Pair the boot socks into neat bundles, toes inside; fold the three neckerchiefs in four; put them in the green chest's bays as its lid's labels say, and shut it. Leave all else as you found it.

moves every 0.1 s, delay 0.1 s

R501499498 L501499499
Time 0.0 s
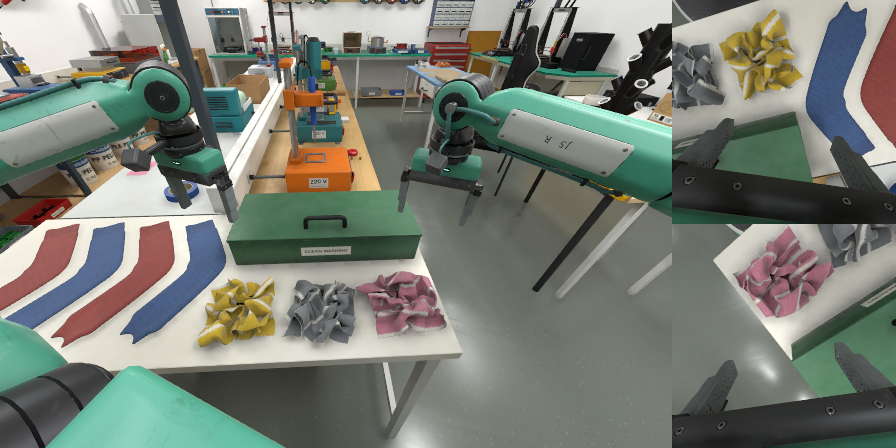C540 R547583355500600500407500538110e612539290 L435579353500600499407500538110e358545306 E522539

E504510
E514535
R500499499 L500499498 E528567
E538592
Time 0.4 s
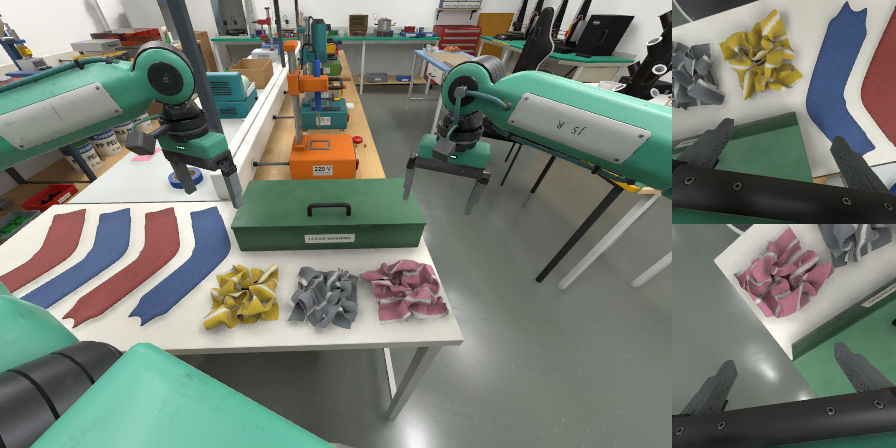C546 R553580354500600499409500542110e615537285 L441576357500600499409501542110e362542314 E525546

E541598
E534584
E522553
hold
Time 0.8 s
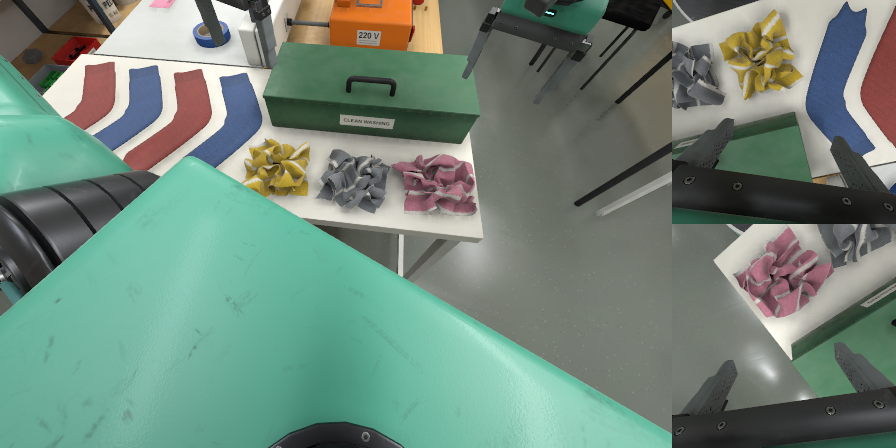C568 R571574350500600499417500556110e622530272 L461569369500600499417501555110e376536339 E534567

hold
hold
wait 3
E503497
E520479
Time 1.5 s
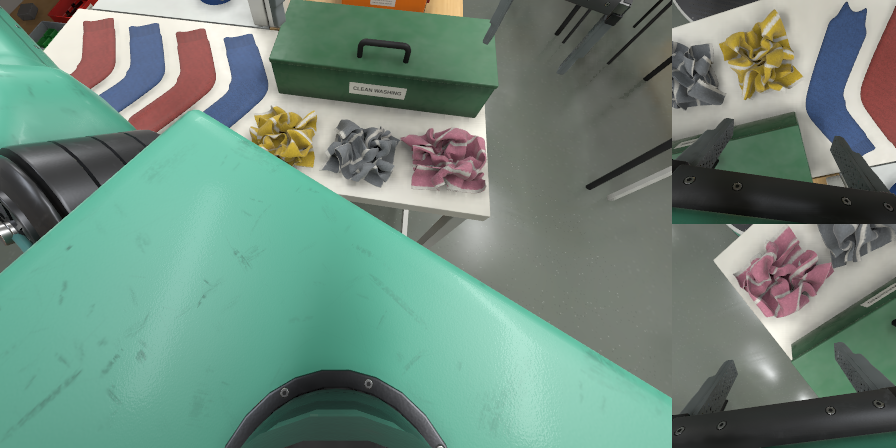C569 R573573349500600499418500557110e623530271 L463569371500600499418501557110e378535341 E535569

E550449
E584416
E609391
E616383
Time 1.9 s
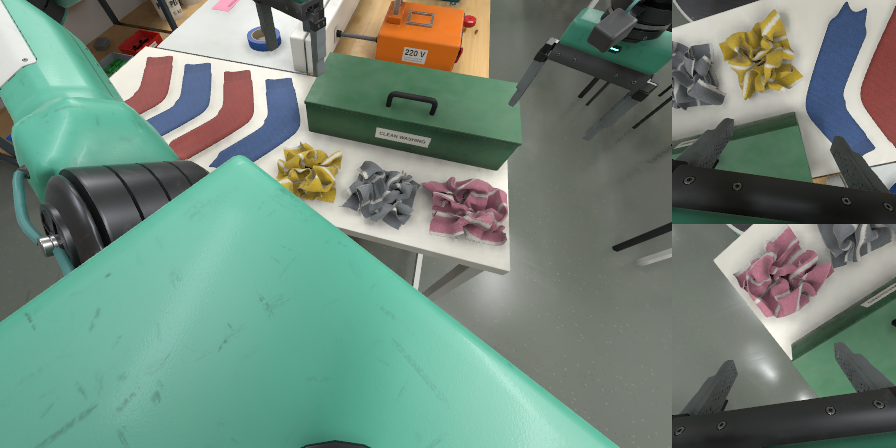C556 R597577325500600500433500574110e627534238 L495573371500600499433501574110e405539362 E548555

E606394
E578422
hold
hold
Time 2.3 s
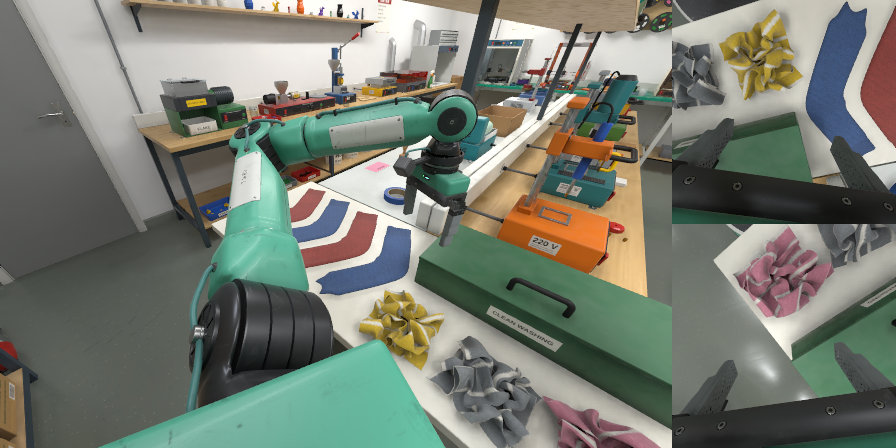C531 R627586272500600500470500595110e618543180 L553582356499600499469501595110e468548385 E572531

hold
hold
hold
hold
hold
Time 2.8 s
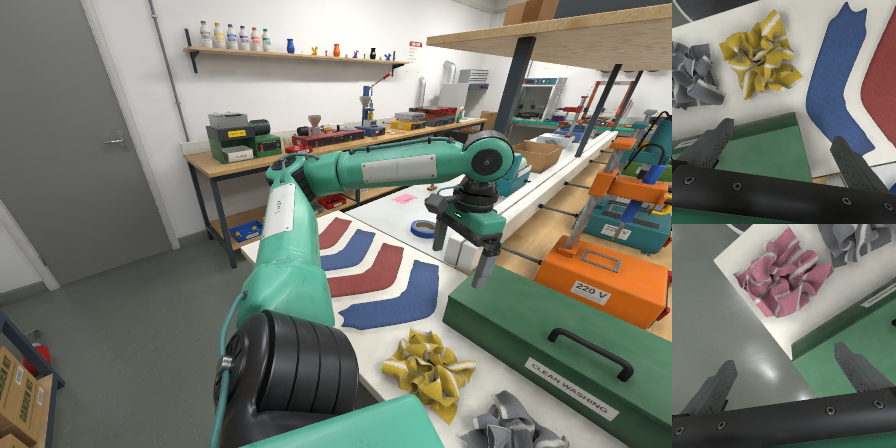C529 R629587266500600500473500596110e616543175 L558583353499600499473501596110e474549386 E574529

E495500
E477502
E448505
E414508
E385511
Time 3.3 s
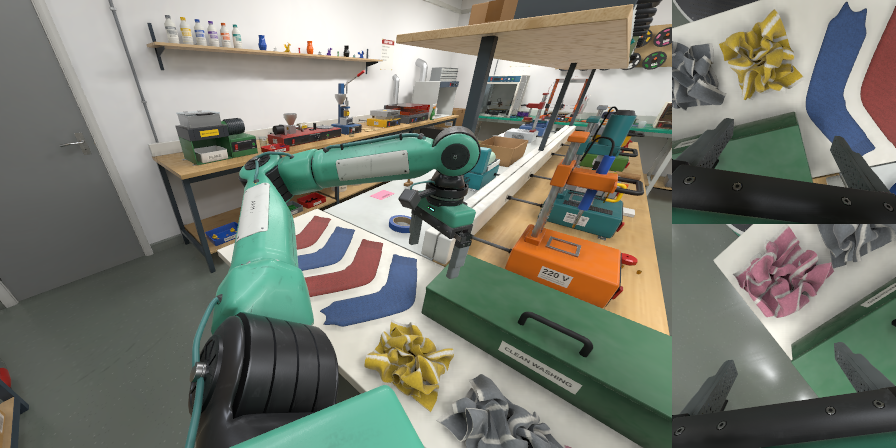C530 R622587283500600500461500592110e622543190 L542582360499600499461501592110e454549382 E567529

E363512
E351514
E348514
E357513
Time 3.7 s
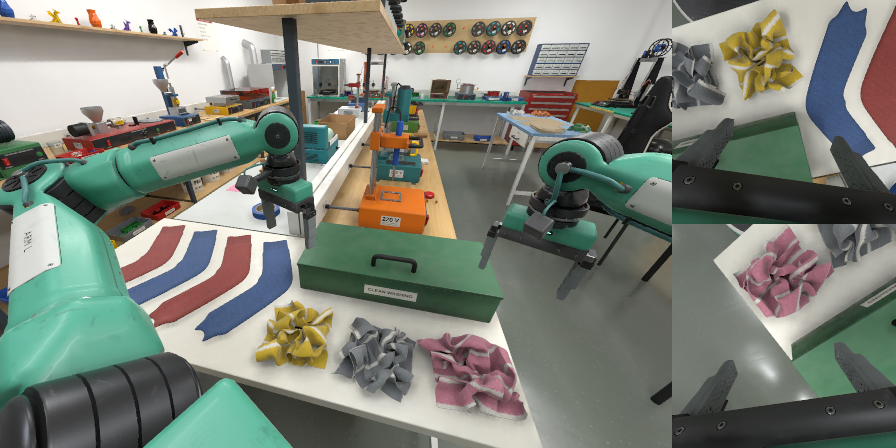C533 R572585342500600499417500556110e622542264 L462581362500600499417501556110e376547332 E534532

E376511
E405509
E439506
hold
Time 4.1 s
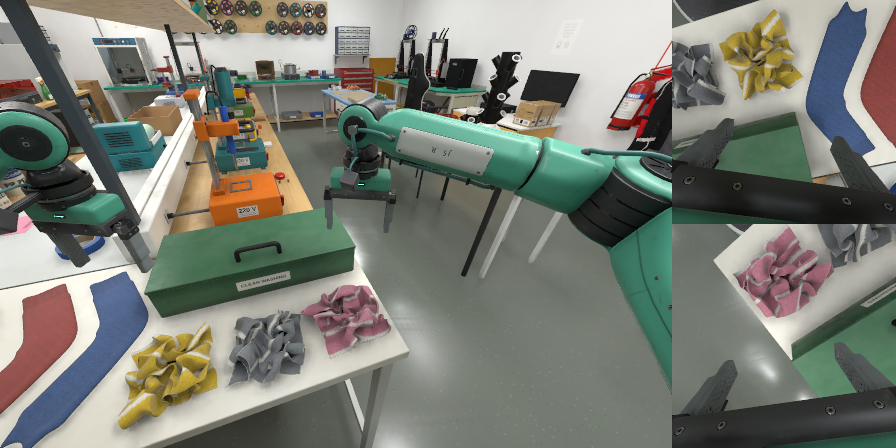C536 R501584364500600499400500504110e585541324 L397580324501600499400501504110e340546254 E502535

hold
hold
hold
hold
hold
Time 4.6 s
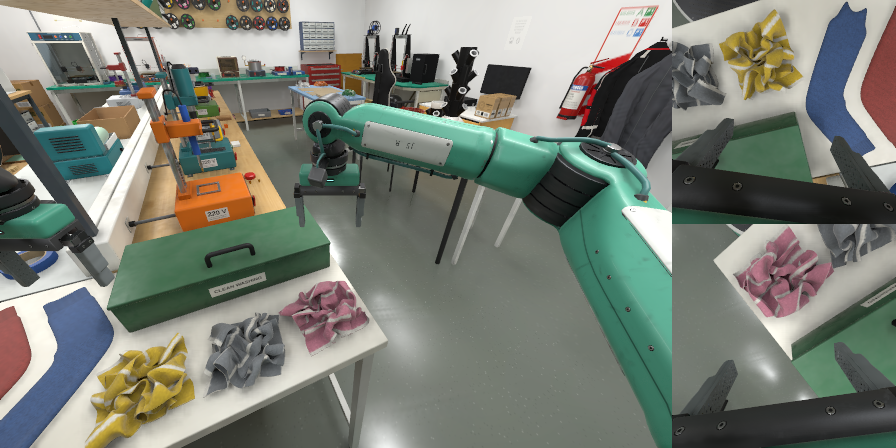C536 R495584364500600500400500500110e581541328 L393580319501600499400501500110e339546247 E500536

R503500498500506500497
R505500497500512500493
R509500495500515500500
R513500493500515500496
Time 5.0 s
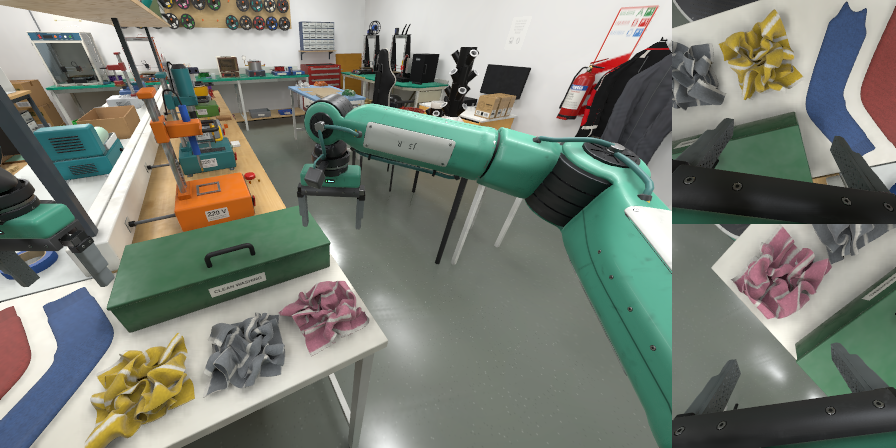C536 R497585363500600499401500515103e582540327 L393580319501600499400501500110e339546247 E500536

R517500491500515500500
R519501489501515500497
R522501487500515500500
R525501486500515501496
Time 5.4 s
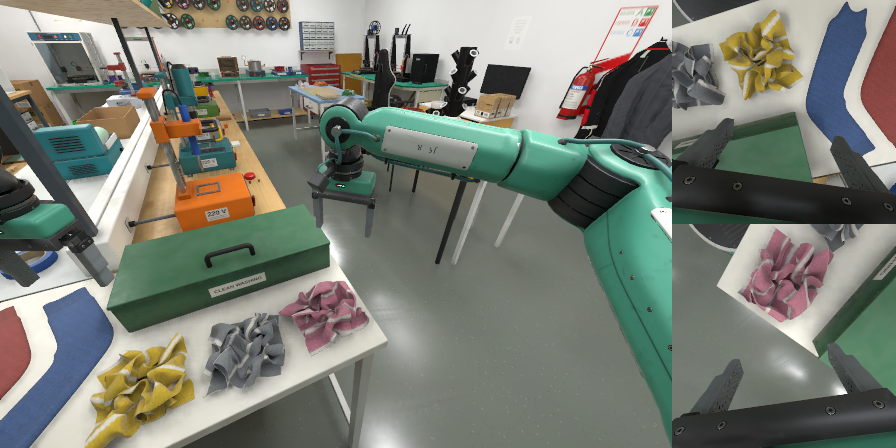C536 R505585359500600500407500537096e591540325 L393580319501600499400501500110e339546247 E500536

R527502486500515501500
R528502485500514500496
R530502484500514500500
R531502483500515500497
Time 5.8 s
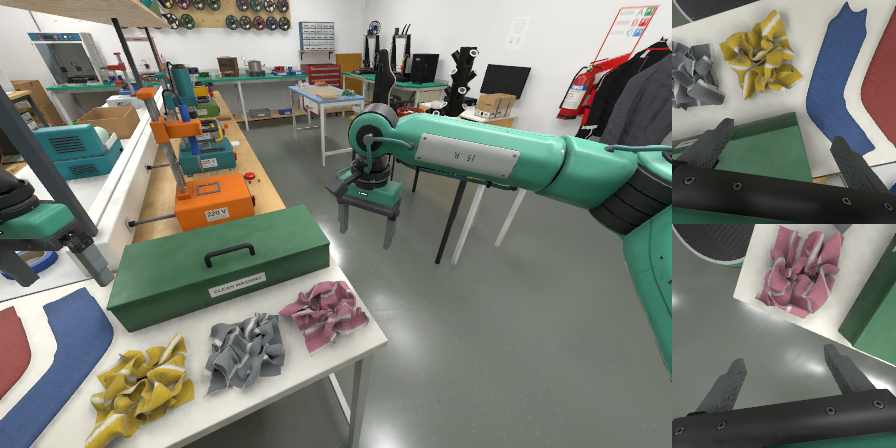C536 R515586353500600500416500554088e600541321 L393580319501600499400501500110e339546247 E500536

R532503482500515500500e529499484
R533503482500515500497
R534503482499514500500
R533503483499514500496
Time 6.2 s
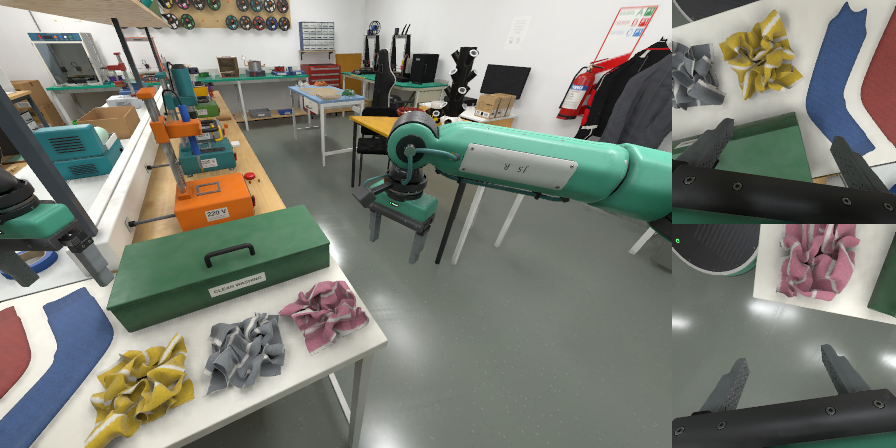C536 R530588345500600500432500573082e617541312 L393580319501600499400501500110e339546247 E500536

R533503483500515500500
R532502483500515499496
R531502483500515499500
R529502484500515500497
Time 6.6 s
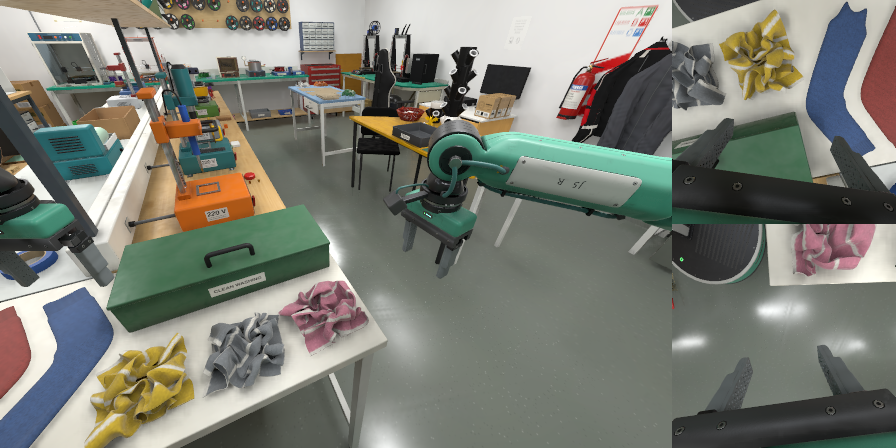C536 R542589339500600500447500585074e626543305 L393580319501600499400501500110e338546247 E500536

R527502485500515500500e522502478
R525502486500514500496e519501479
R523502487500514500500e517502480
R520502489499515500496
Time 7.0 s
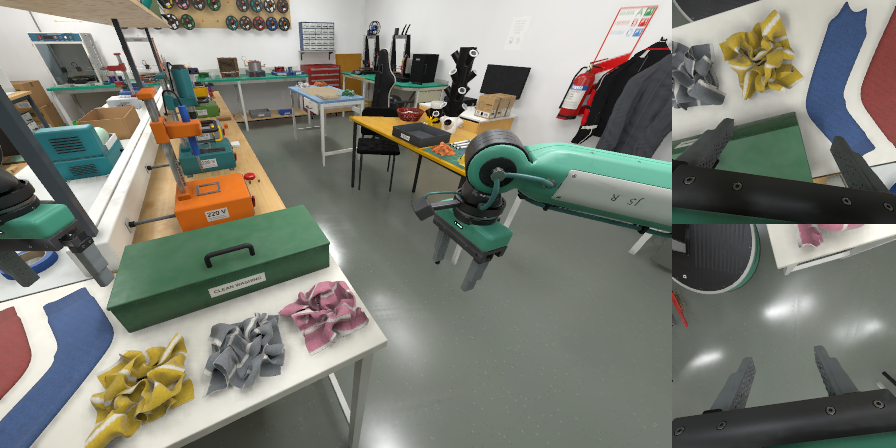C536 R555591333500600501470499595067e638544293 L393580319501600499400501500110e338546247 E500536

R516501491499515500500
R513501493500515500497
R510500494500514500500
R506500496500513500500
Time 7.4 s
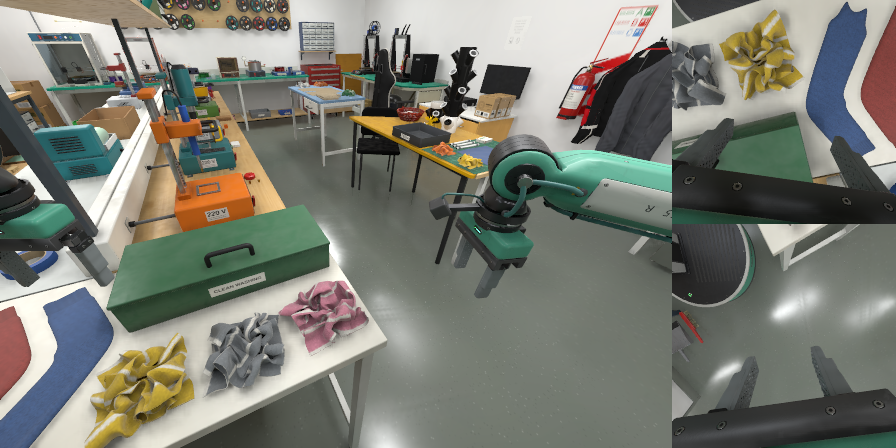C536 R560591330500600500490500599060e642545288 L393580319501600499400501500110e338546247 E500536

R503500498500508500500
hold
hold
R500499499
hold
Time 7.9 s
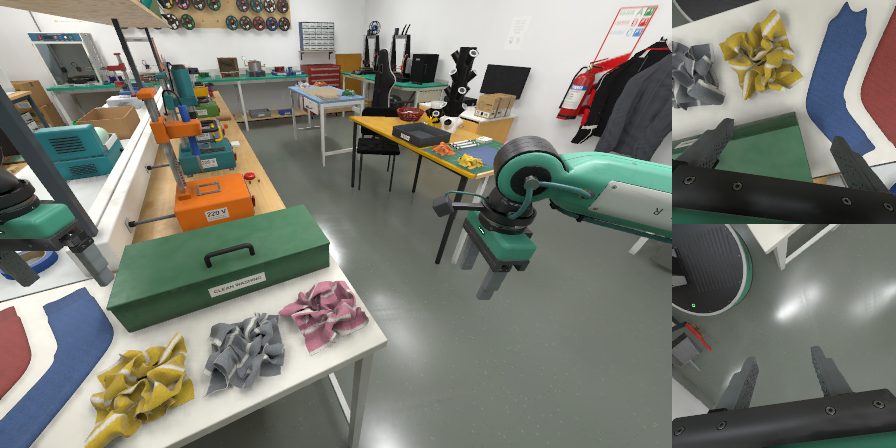C536 R561591330500600500499500600060e643546287 L393580319501600499400501500110e338546247 E500536

hold
R501499498
R501498498
hold
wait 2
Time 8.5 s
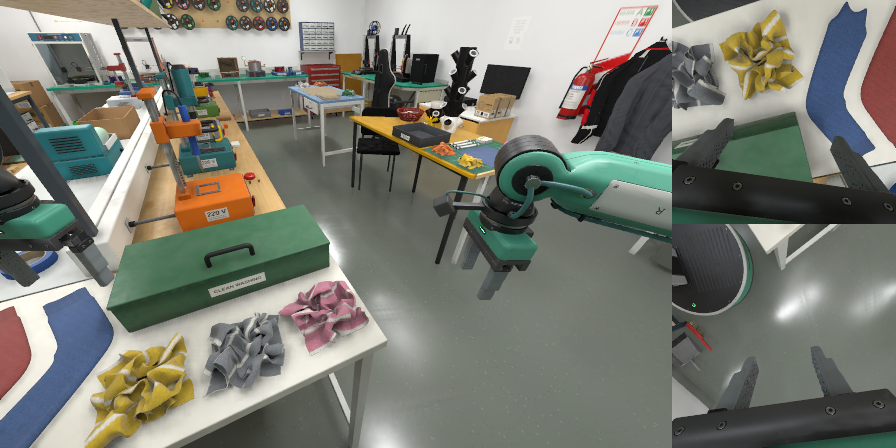C536 R561591329500600500499500600060e643546287 L393580319501600499400501500110e338546247 E500536

R500498499 L501497499
R500493499e499491501 L501492499e500492501
R501485499e499484500 L500485499e500484501
R501478498e499480501 L500478498e500479501
R501474498e499478501 L501474498e501476502
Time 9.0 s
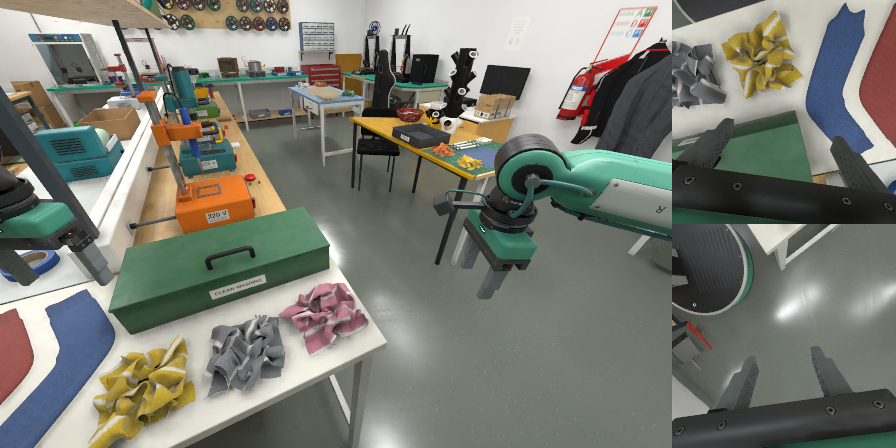C536 R561590329500600500499500600060e643544286 L393579319501600499400501500110e338545247 E500536

R500475499e499477501 L501474499e501476502
R500478499e499479501 L500477500e501478502
R500482499e499482501 L500481499e500480501
R501482499e500482501 L500482499e500480501
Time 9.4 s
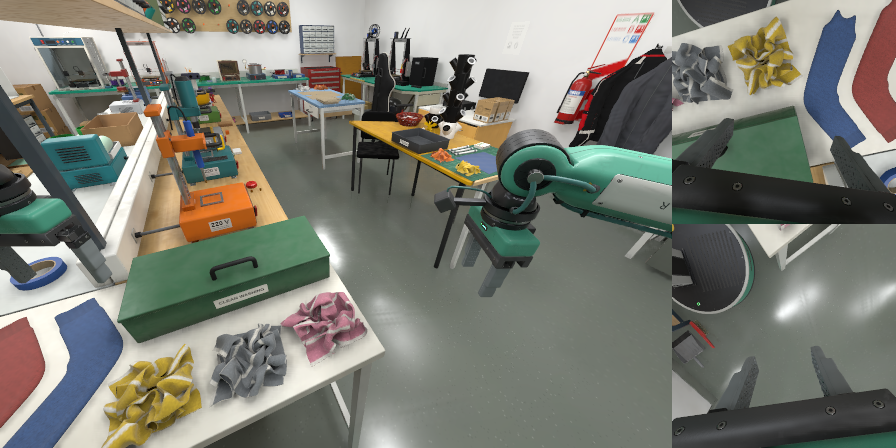C536 R561589329500600500499500600060e643544287 L393578320501600499400501500110e339545247 E500536

R501478499e499480501 L501478499e500478501
R500478499e499480501 L501478499e500478502
R500479499e499480501 L500479498e500479501
R501481499e500481501 L500481499e500480501
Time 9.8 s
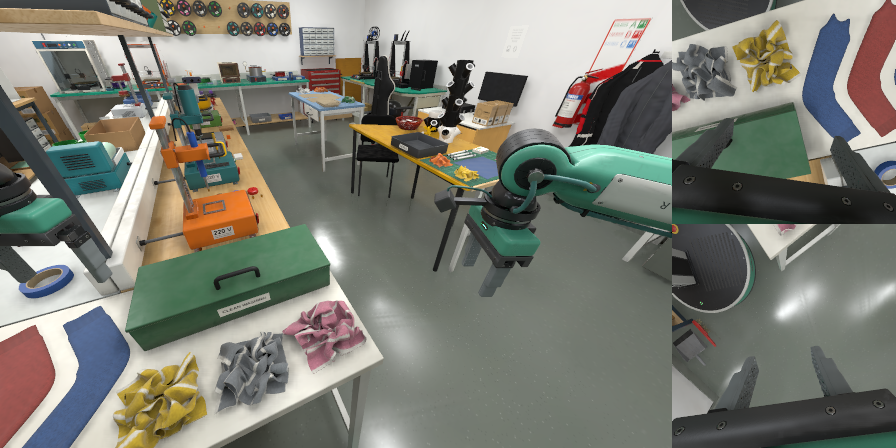C536 R561589329500600500499500600060e643543287 L393578320501600499400501500110e339544247 E500536

R501482499e500481501 L501482499e500479501
R500487499e500483501 L501486499e500481501
R500494498
hold
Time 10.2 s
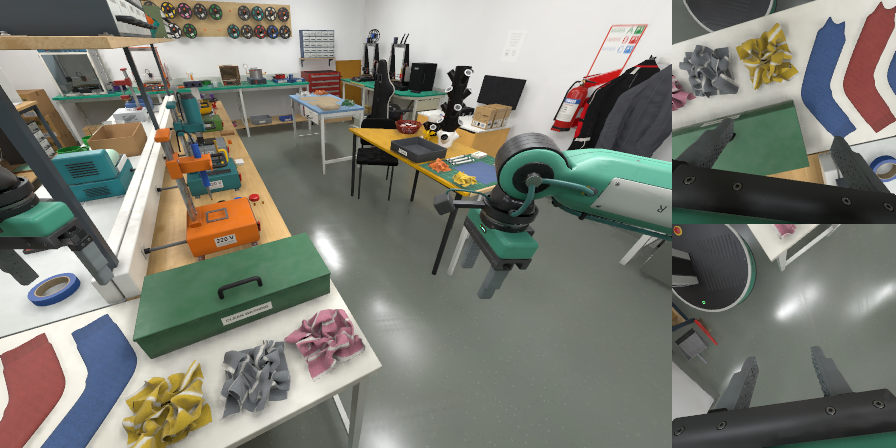C536 R561591329500600500499500600060e643545287 L393580320500600499400500500110e338546247 E500536

R501499499
hold
hold
L501498498
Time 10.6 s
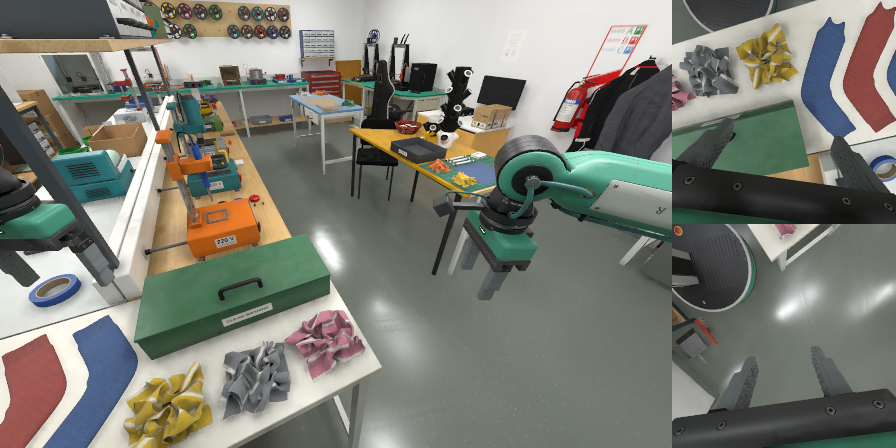C536 R561591329500600500499500600060e643545286 L393580319501600499400501500110e338546247 E500536

B502505505
B507514514
B512525524
R494499501500501499500 B516535533
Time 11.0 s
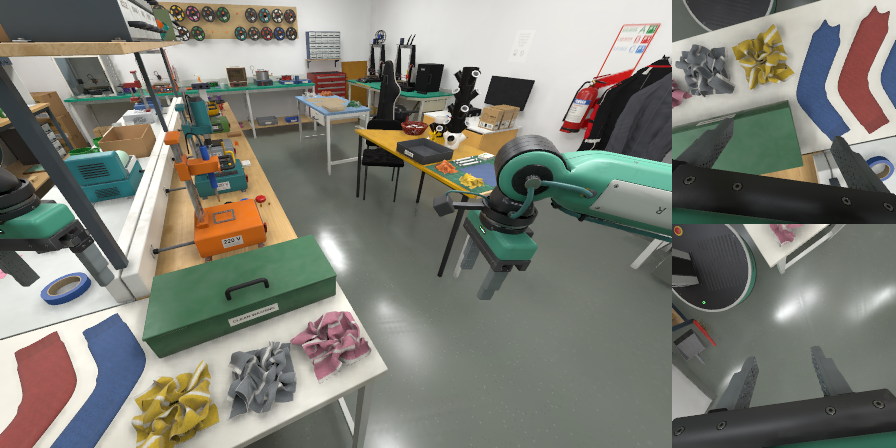C536 R560591330499600500499500600060e641545287 L392579320500600499400500500110e336546248 E500536

B520545542
R496498499 B523552548
B525557554
B525559557
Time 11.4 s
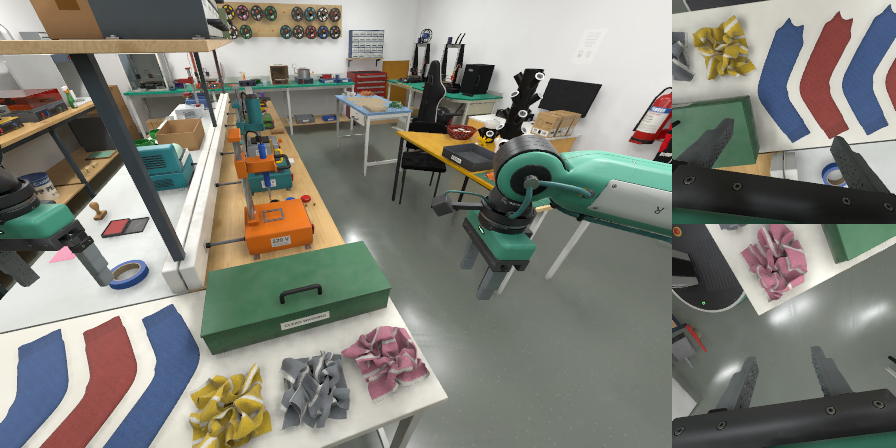C536 R561591329500600500500500600060e643545286 L393580319500600499400500500110e338546247 E500536

L499499498 B525560557
B525559556
B524554552
B522549547
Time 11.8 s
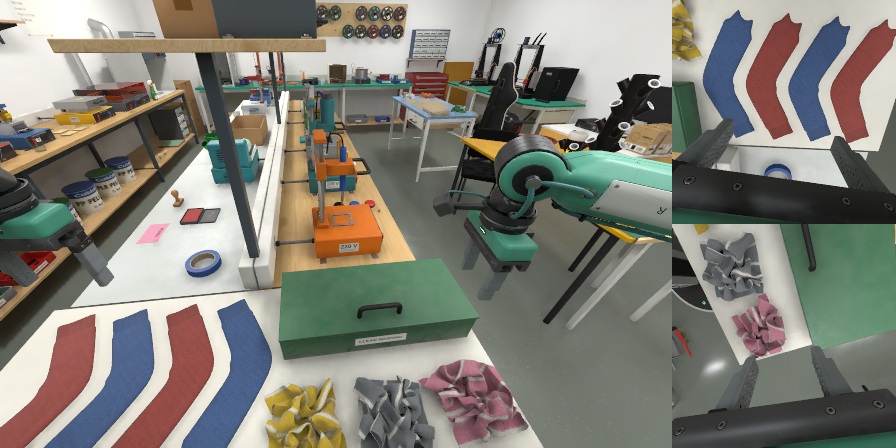C536 R561591329501600500500500600060e644545286 L393580319501600499400501500110e339546246 E500536

B519542540
B514531531
B510521521
B505510510
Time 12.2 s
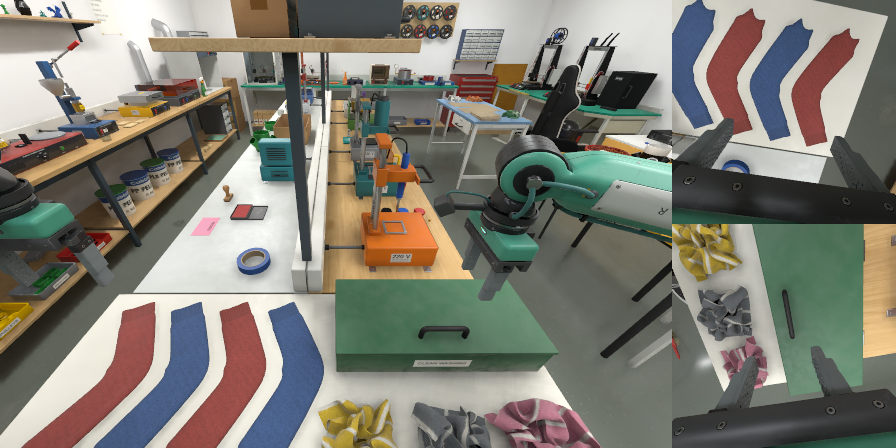C536 R562591329501600500500500600060e647545284 L393580319501600499400501500110e341546247 E500536

hold
hold
hold
hold
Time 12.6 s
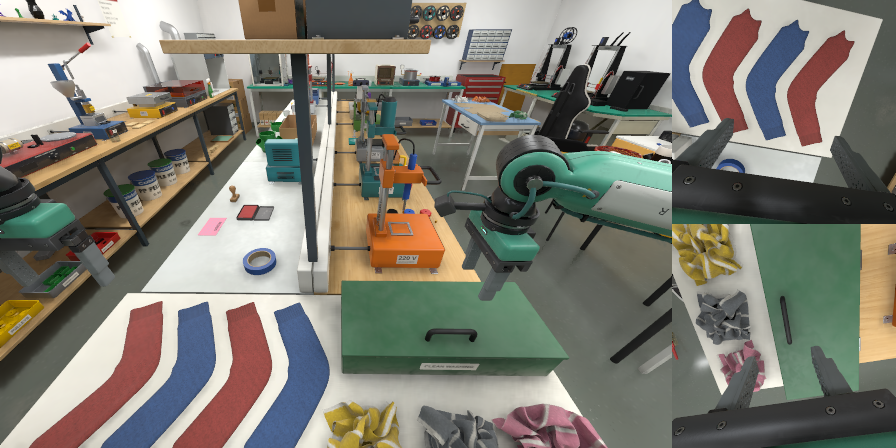C536 R561591329500600500500500600060e643545286 L393579319500600499400500500110e338546247 E500536

hold
hold
hold
hold
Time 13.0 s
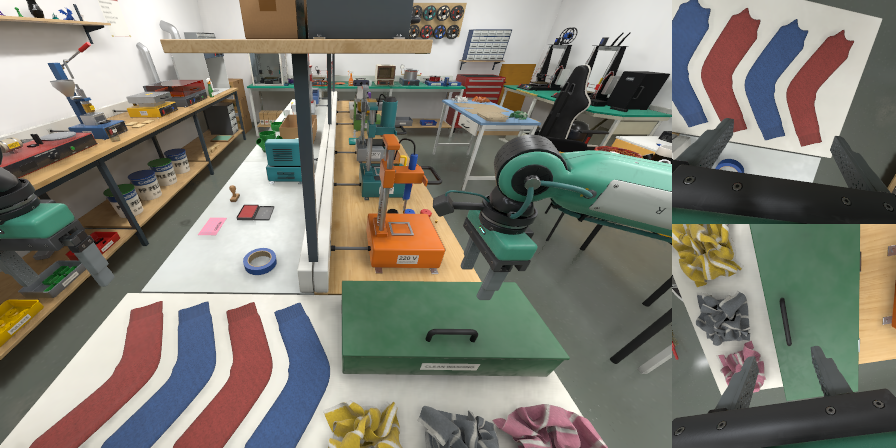C536 R561591329500600500500500600060e643545286 L393580319501600499400501500110e339546247 E500536

R501502499502500500497
R501506499503500500500
R501512499503500500500
R502517499503500500496
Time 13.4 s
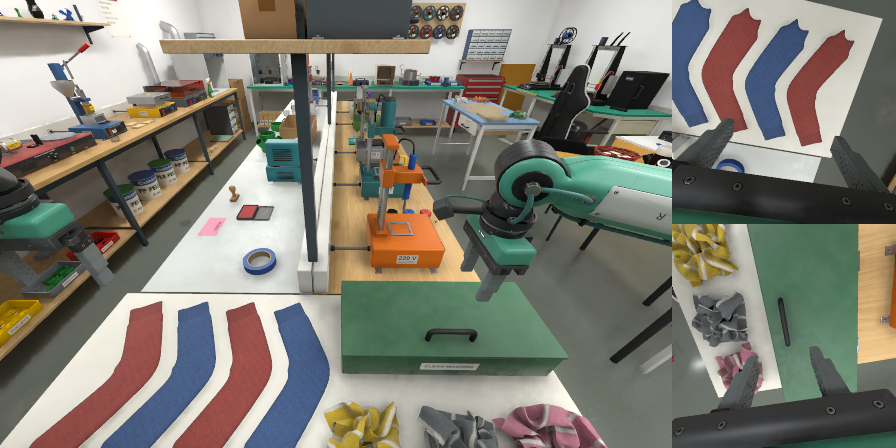C536 R561594329500600503500497600057e644546286 L393580319501600499400501500110e339546247 E500536

R502521498504501500500
R502524498504501500500
R502527498503500501500
R502529498503500501496
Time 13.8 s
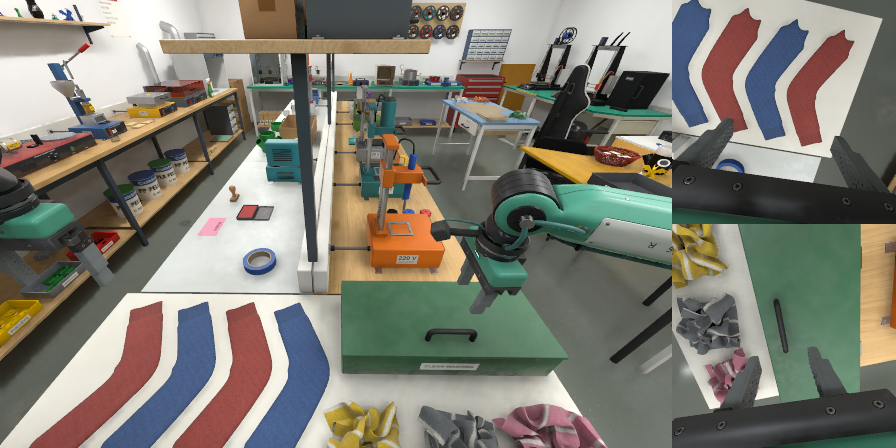C536 R562605329500600508501492600053e646551284 L393580319501600499400501500110e338546247 E500536

R503529499504500500500
R502529499504500500500e502509498
R502528498503501500500
R502526498503501500496
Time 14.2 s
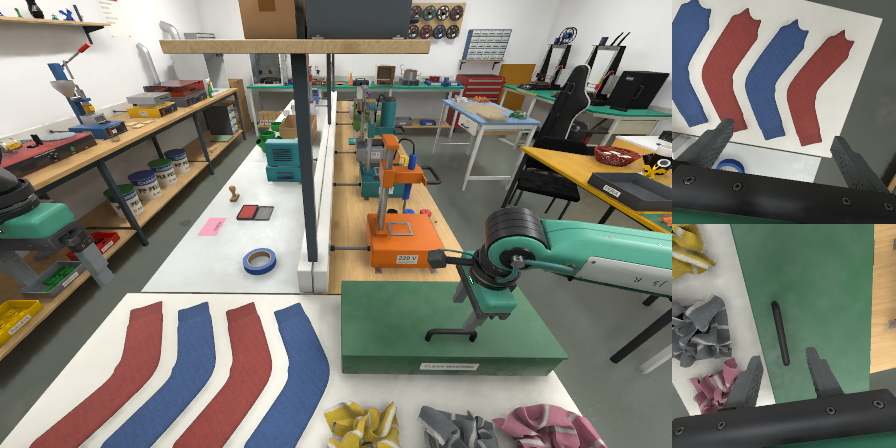C536 R563618329500599513502487599049e647556283 L393580319501600499400501500110e338546247 E500536

R501523499504500500500
R501520499504500500500
R501516500
R501514500
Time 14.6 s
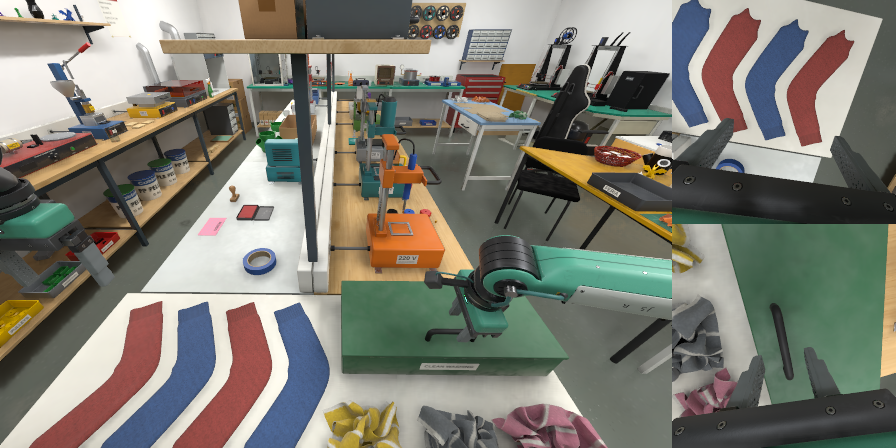C536 R563626329500598517502483598045e647559283 L393580319501600499400501500110e338546247 E500536

R500514501
R500514501500500500497
R500512502
R500512501
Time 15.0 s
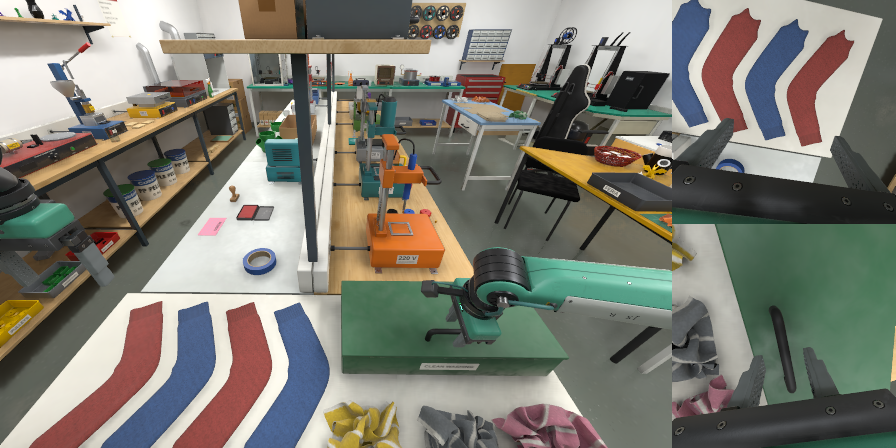C536 R563632329501598517502483598042e647562283 L393580319501600499400501500110e338546247 E500536

R501510501
R501508501e498501503
R501506501e498500503
R500503501e499501502
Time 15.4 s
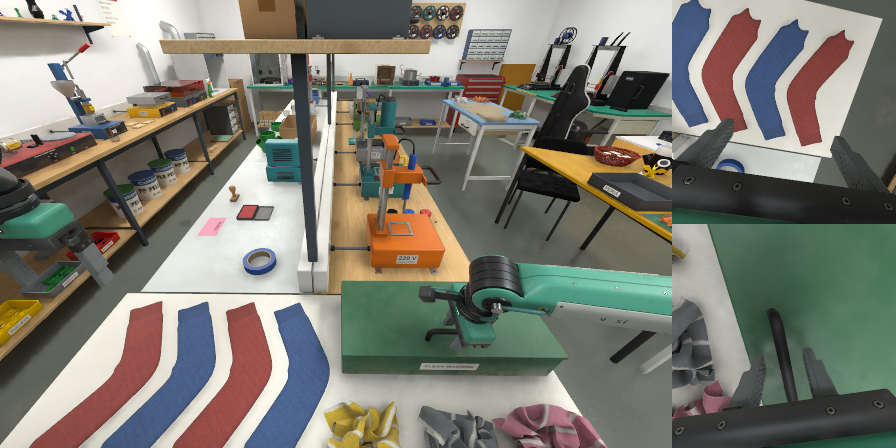C536 R563637331501598517502483598042e646564284 L393580319501600499400501500110e338546247 E500536

R500501500500500501497e499500501
R500500499500500500497
hold
hold
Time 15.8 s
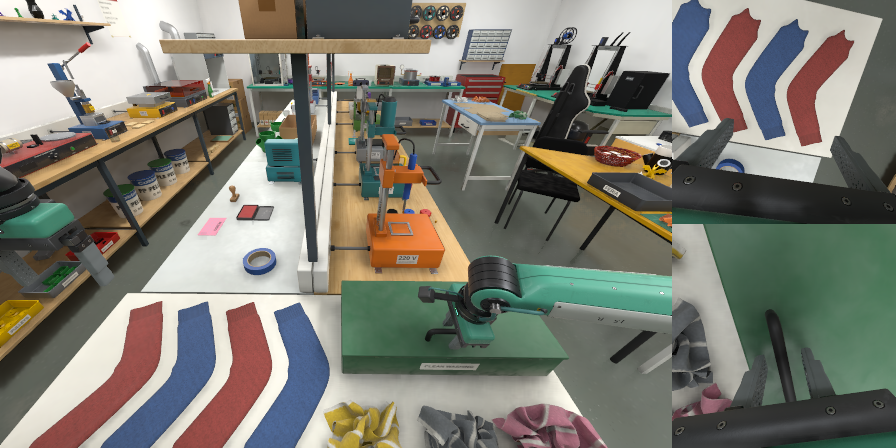C536 R563638331500598517502483598039e646564285 L393580319501600499400501500110e338546247 E500536

hold
hold
R500499499500500501497
hold
R501499499500500500497
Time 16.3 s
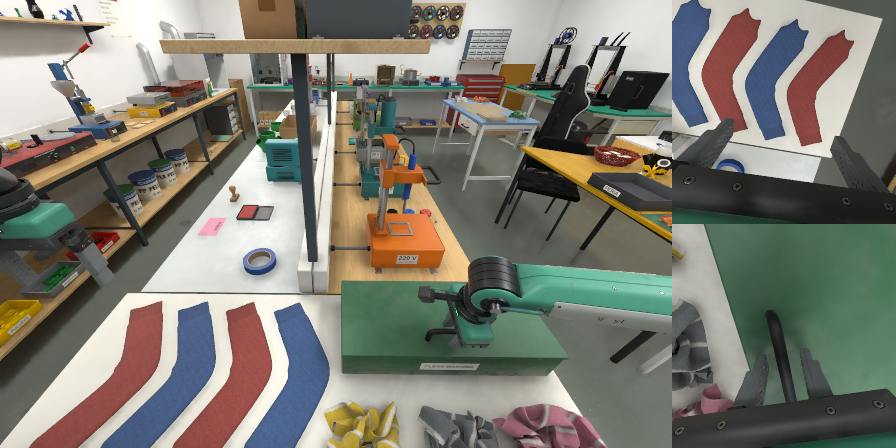C536 R563637331500599517502483598036e646564285 L393580319501600499400501500110e338546247 E500536

hold
R500499499500500500497
hold
R501500499500500500497
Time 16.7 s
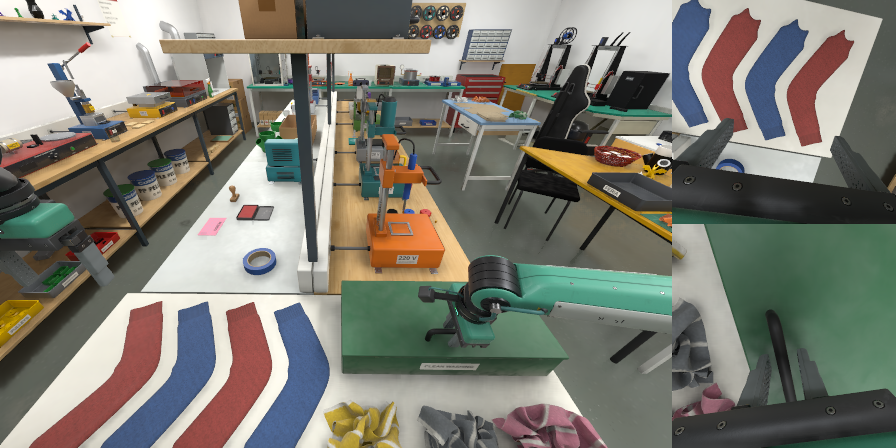C536 R563637331500599517502483599030e646564285 L393580319501600499400501500110e338546247 E500536

R501500499
R501499499501500500497
R500499499
R500499499500500500497
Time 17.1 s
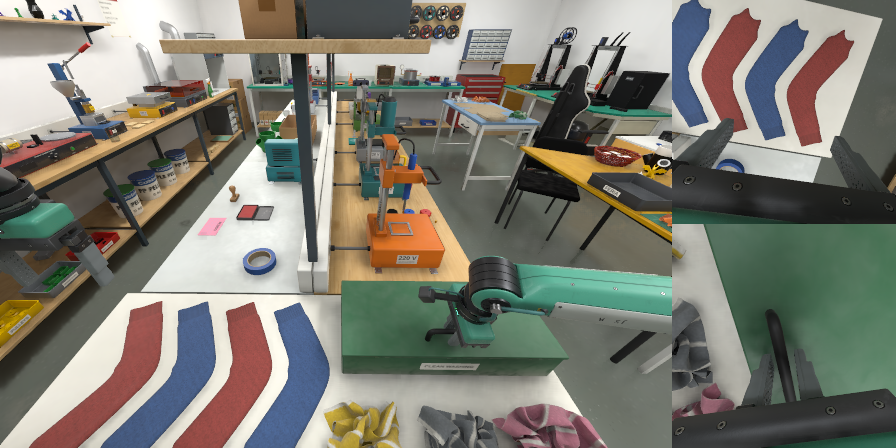C536 R563637331500598518502482598024e646564284 L393580319501600499400501500110e338546247 E500536

hold
R500500499500500500497
hold
R501499499500500500497
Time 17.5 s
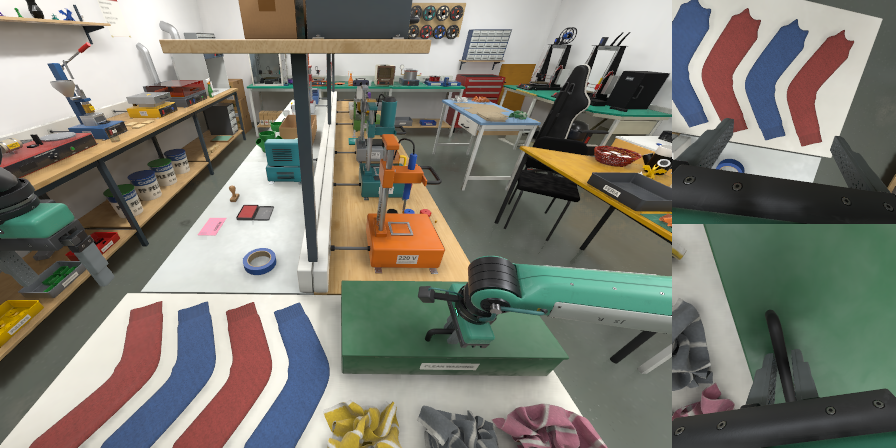C536 R563638331500598518502482598018e646564285 L393580319501600499400501500110e338546247 E500536

R501499499
R501499499500500500497
hold
R500499499500500500497
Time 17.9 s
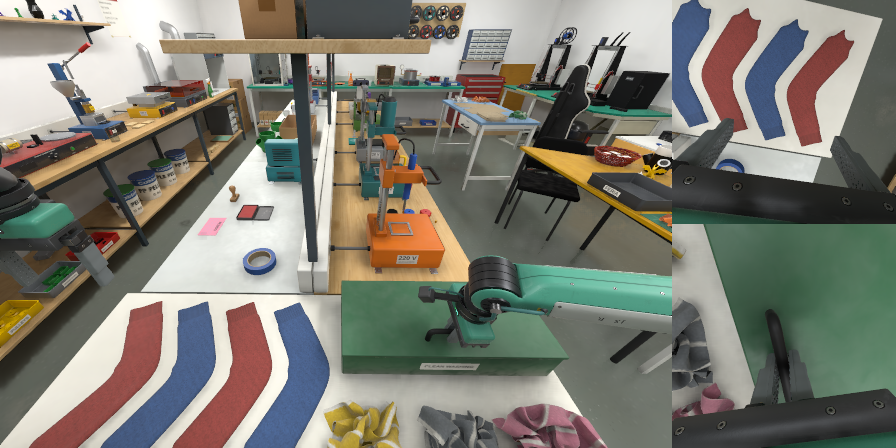C536 R563637331500598517502483598012e646564284 L393580319501600499400501500110e338546247 E500536

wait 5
R499496500
R499492501
R499487502
R499485503499500500500
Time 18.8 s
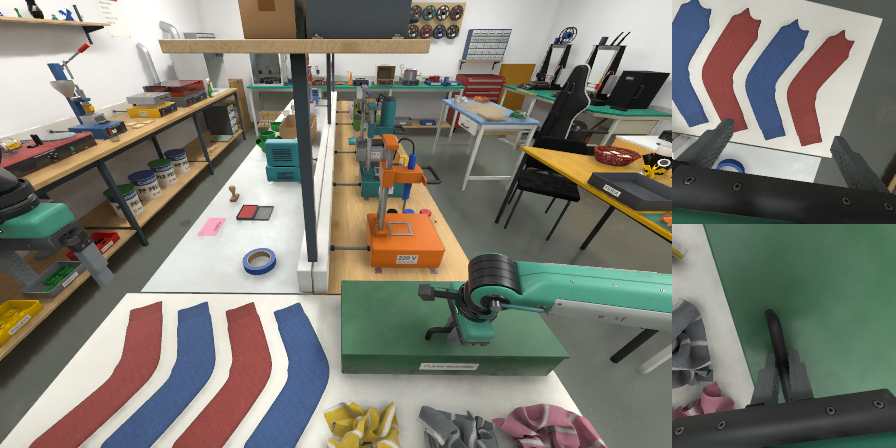C536 R563635331500599517501483599012e646563285 L393580319500600499400500500110e338546247 E500536

R499484504
R499483504
R499483505499501500500
R499482506
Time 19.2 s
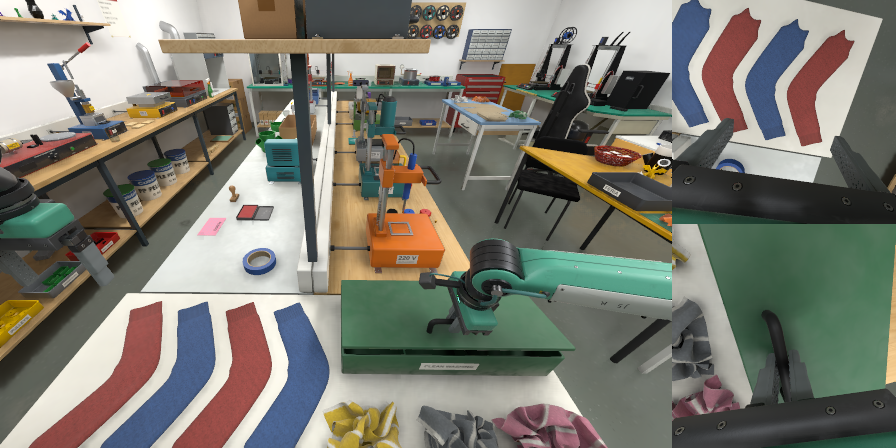C536 R563629333500599514502486599012e645561285 L393580319500600499400500500110e338546247 E500536

R499481508
R499482508500500501500
R499482509499500501500
R499482510499500500500
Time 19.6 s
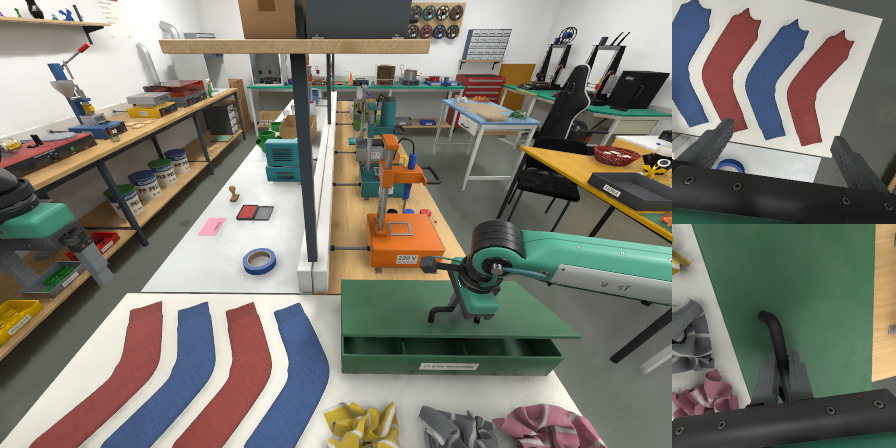C536 R563623337500599513502487599012e645558287 L393580319500600499400500500110e338546247 E500536

R499484510
R499485510500500500500
R499486510499500500500
R499488509e495492506
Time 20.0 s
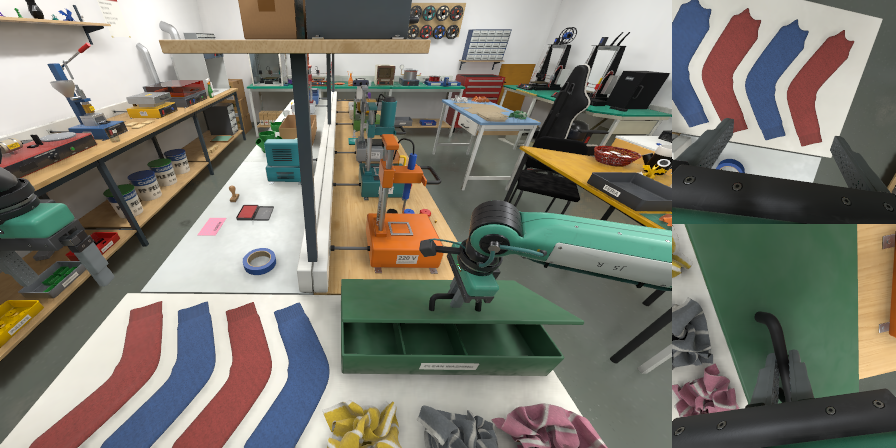C536 R563618340500599511502489599012e643557288 L393580319500600499400500500110e338546247 E500536

R499490508
R499491507
R499494505500500501500
hold
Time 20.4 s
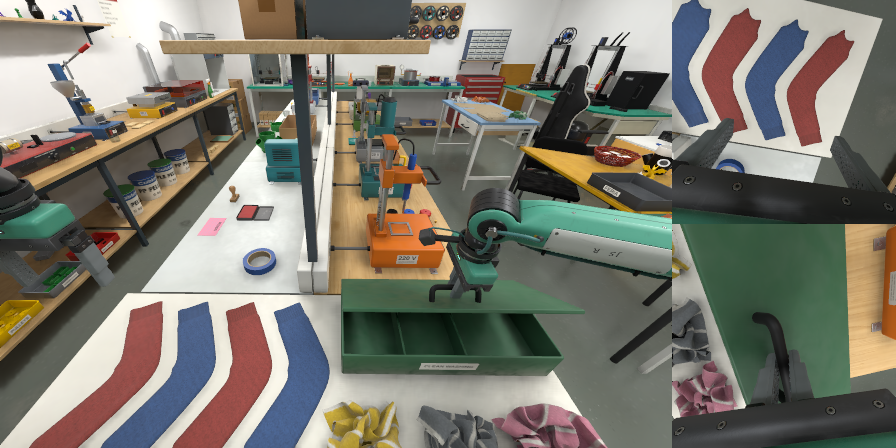C536 R563615343500600510502490599012e642554290 L393580320500600499400500500110e338546247 E500536

hold
R499499501501500500500
R499498501
R498496504
R498493508
R498491510
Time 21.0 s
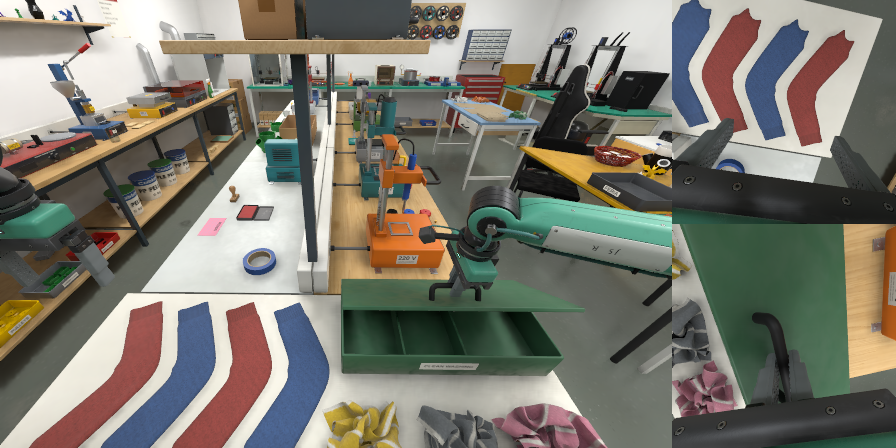C536 R563614344500600509502491600012e641554291 L393580320500600499400500500110e338546247 E500536

R498491510500499500500
R498491511499500500500
R498491512498500500500
R498491513498500501500
